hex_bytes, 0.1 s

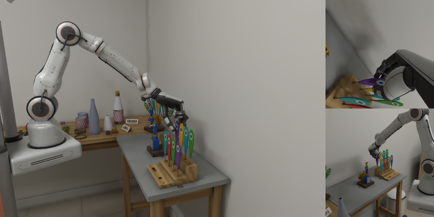R 72 362 1121, 20 86 -46, 93 -2 37, 16, tips 21 48 177, 33 85 178, 8 85 178, -14 57 94, -31 56 85. Base. Camera 578, 0 23 97, 100 0 0

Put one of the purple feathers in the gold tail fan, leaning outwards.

800800800800800800F2B800800800800800800800800800800800800800800800800800800
